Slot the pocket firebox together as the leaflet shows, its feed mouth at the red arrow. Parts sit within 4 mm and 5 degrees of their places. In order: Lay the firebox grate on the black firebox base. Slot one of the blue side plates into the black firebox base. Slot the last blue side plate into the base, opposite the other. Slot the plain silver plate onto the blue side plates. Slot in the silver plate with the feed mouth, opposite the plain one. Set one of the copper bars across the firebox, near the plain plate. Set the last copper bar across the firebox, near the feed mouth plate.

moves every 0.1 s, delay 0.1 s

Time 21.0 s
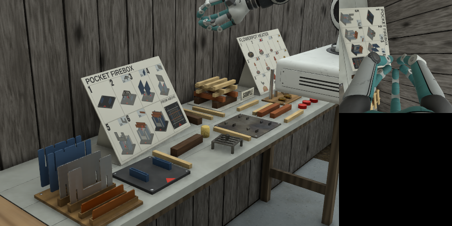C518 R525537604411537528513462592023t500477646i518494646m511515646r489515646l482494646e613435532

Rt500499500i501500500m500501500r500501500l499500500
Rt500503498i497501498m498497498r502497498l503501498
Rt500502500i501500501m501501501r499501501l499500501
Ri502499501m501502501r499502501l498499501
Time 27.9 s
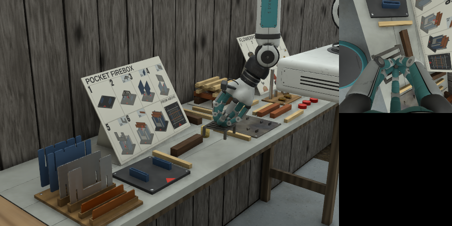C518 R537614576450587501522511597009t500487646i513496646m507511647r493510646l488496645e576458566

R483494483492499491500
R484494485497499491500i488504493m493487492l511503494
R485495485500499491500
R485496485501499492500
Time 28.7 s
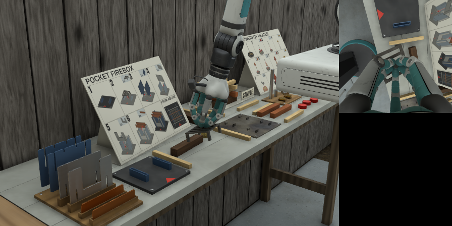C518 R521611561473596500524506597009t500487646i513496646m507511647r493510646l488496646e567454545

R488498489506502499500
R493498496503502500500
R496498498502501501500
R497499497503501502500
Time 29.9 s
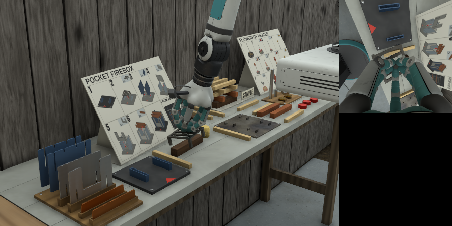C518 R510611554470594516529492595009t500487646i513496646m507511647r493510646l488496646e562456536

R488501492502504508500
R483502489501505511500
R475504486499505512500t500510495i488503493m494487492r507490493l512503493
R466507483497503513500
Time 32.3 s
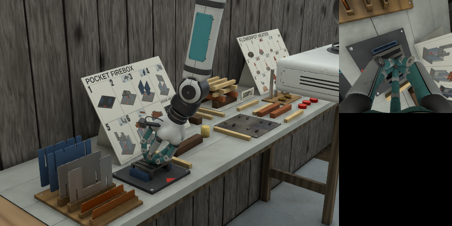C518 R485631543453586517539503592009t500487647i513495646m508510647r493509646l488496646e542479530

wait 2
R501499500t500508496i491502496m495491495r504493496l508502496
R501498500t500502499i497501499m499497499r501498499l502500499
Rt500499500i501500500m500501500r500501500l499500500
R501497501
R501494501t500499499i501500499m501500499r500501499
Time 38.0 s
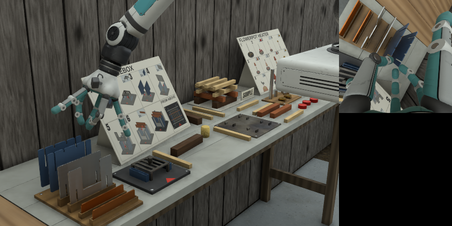C518 R440599529461589475448501585019t500480646i610464632m510513646r490513646l390464631e542478534

R486501496498489502500t500501500m500501500r500501500
R486501496498489502500r501500500
R486502496498490503500t500503499m499498499r502498499
R485503496498490503500t500507497i499500501m497495498r504495497l501500501
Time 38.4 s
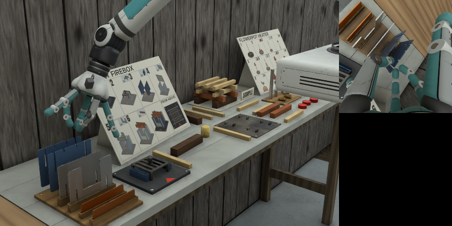C518 R433600527463587467435501576018t500482646i610464632m510514646r491513646l390464632e538486535

R484505495498490503500t500500501i503499497m500500501r499501501l498499498
R484506495498491503500t500498501i503499497m501501501r499501501
R486508495498494502500t500497502m502503502r497503502l497499497
R489508496499497502500i503499497
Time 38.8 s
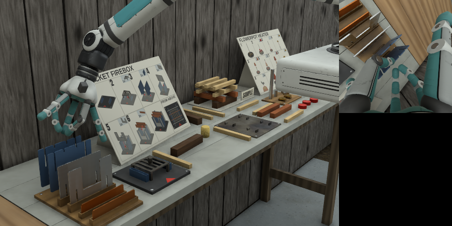C518 R425603525465585460426501567016t500483646i611464631m509513646r491512646l389464631e534497536

R494507497499499502500
R498504499
R501502500l497499497
hold
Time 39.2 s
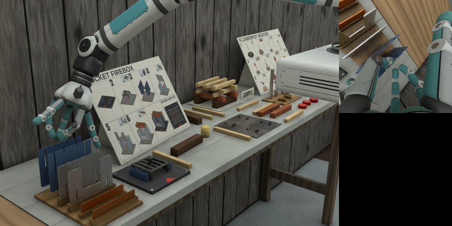C518 R423606524464584459425501566018t500483647i611464631m510514647r490513646l389464631e533502536

hold
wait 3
R502498501
hold
R502498500
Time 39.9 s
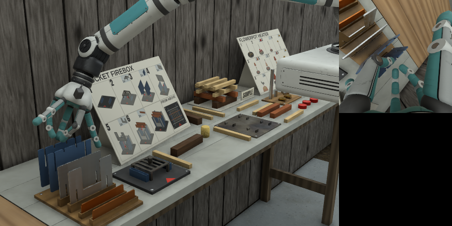C518 R423606524464584459425500566018t500483647i611464631m510514647r490513646l388463630e533501536

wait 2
R503502499500499500500
R503506499t500502500i502499498m499498500r501499500l499500499
R503510500t500505500m497496500r503496500
R502511500t500505500
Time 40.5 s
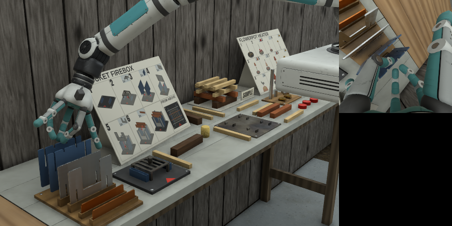C518 R424608524465584458424501565016t500484647i612464630m510513647r490513647l388464630e533503536

R502510500t500505500m496495500r503496500
R501507500t500505500m496495500r503496500
R501503500t500505500m496495500r503496500
Rt500505500m495494501r504495500
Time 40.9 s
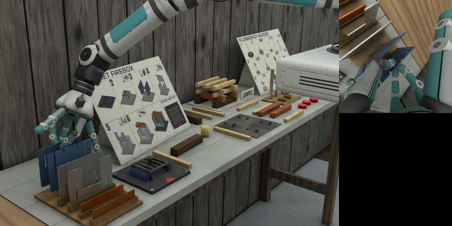C518 R423612524465584458424501565005t500490647i613463629m507508648r493509647l389464631e532506537

Rt500500499m496496501r505494501
Rt500504497i499500501m496495495r504497496l499500499
Rt500508495i497501503m494493492r506494493l501500501
Rt500511494i493502506m492492491r507493492l505501504
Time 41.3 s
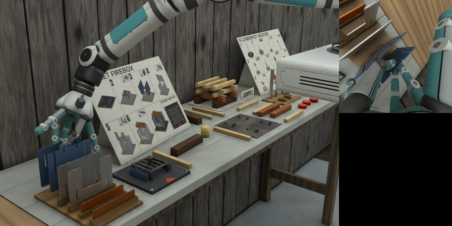C518 R424613524465584458424501565002t500490647i613463629m506506650r494506650l389464631e532506537

Ri492503507l507502505
R502496500m493491493l507502506
R502494500t500508495i494502505l506502505
R502490500i494502505r507493494l506502504
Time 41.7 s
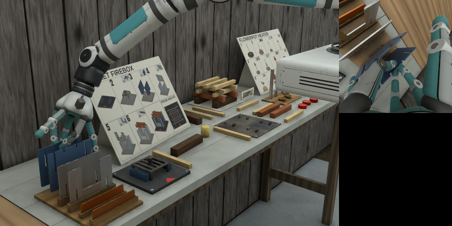C518 R424613524465584458424501565001t500492646i605466636m506507648r494507647l396466637e532506536

R502485500
R502476500
R502468500l504502503
R502466500l506502503
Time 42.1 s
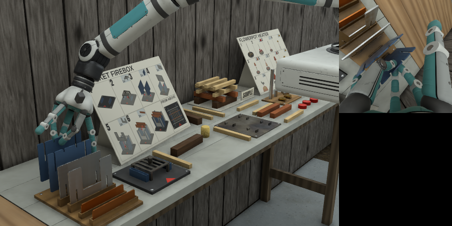C518 R424607524465584458424500565001t500492646i600467640m506506648r494507647l402468641e533502536

R502467501
R502472501l502501501
R501478500l503501501
R501487500
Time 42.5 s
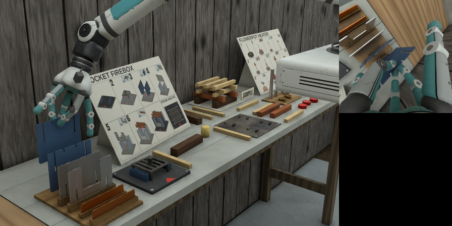C518 R424594524465584459424500566001t500492646i600468640m506506648r494507647l408470644e536493536

hold
hold
R503492500t500511493m492490492r508491493l499500500
R505484501500502501500t500518488i501500499m488485487r511486488l498499499
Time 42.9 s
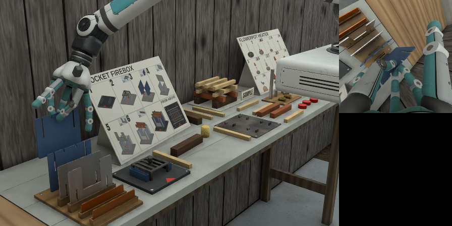C518 R423592524465584459424501565001t500492646i600468640m506506648r494507647l410471645e536492536

R510475503500506501500t500522484m486482484r514483485l499500500
R516469506499510500500i499500500l501500500
R522470508498514499500t500521485i497501502
R525476509497517499500i495502503
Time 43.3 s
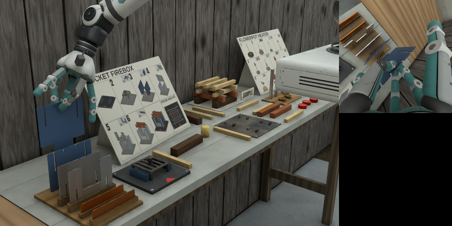C518 R427583525461583461430500572000t500493646i600468640m505506647r494506647l409471644e541481535

R527482510498518499500i495502503
R527486510498519499500
R528489511498519498500
R530491511498518498500i497501501m487482485r514483485
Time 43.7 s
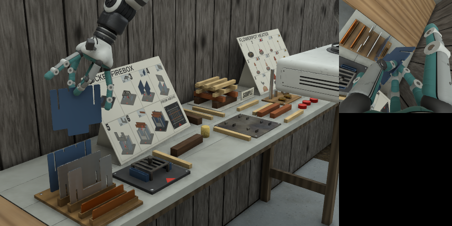C518 R439575530451583472456505589000t500493646i594470643m505506647r494506647l410471645e554463534

R531494511498518499500
R531496511498519499500
R531498512499519499500i497501501l501500501
R531500511499519499500
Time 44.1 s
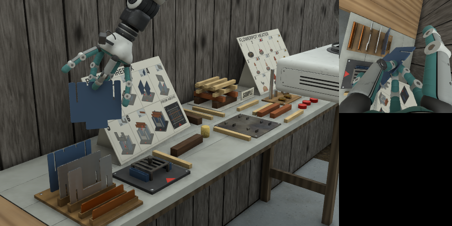C518 R451573535447583484483508598000t500493646i591471644m505506647r494506647l410471645e563454532

R531503511499519500500
R531505511499518500500
R527505510500515500500
R523505508500513500500r515483484
